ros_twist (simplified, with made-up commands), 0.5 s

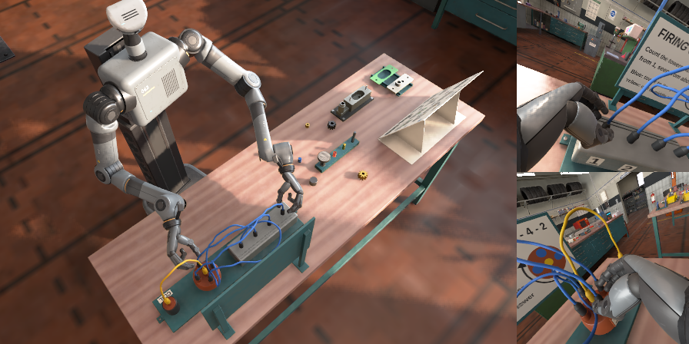R 608 -392 993, 87 11 -48, 14 -99 2, 28, tips 16 25 123, 26 69 124, 6 68 124, -13 40 67. L 738 -19 966, 10 -86 -51, -99 -14 4, 28, tips 17 -24 123, 25 -69 125, 6 -69 125, -13 -40 66. Base. Camera 1112 -618 2282, -35 42 -83, 79 61 -3

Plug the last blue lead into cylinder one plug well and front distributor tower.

right_twist: {linear: {x: -0.147, y: 0.011, z: 0.038}, angular: {x: 0.00, y: 0.00, z: 0.11}}
right_gripper: {position: 0.027}
right_thumb: {thumb_x: 0.000, thumb_y: 0.000, thumb_z: 0.000}
right_index: {index_x: 0.001, index_y: -0.002, index_z: -0.002}
right_middle: {middle_x: 0.000, middle_y: 0.000, middle_z: 0.000}
right_ring: {ring_x: 0.000, ring_y: 0.000, ring_z: 0.000}
left_twist: {linear: {x: -0.096, y: 0.078, z: 0.042}, angular: {x: 0.01, y: 0.00, z: 0.01}}
left_gripper: {position: 0.027}
left_thumb: {thumb_x: 0.000, thumb_y: 0.000, thumb_z: 0.000}
left_index: {index_x: 0.000, index_y: 0.000, index_z: 0.000}
left_middle: {middle_x: 0.000, middle_y: 0.000, middle_z: 0.000}
left_ring: {ring_x: 0.000, ring_y: 0.000, ring_z: 0.000}
cmd_vel: {linear: {x: 0.000, y: 0.000}, angular: {z: 0.000}}
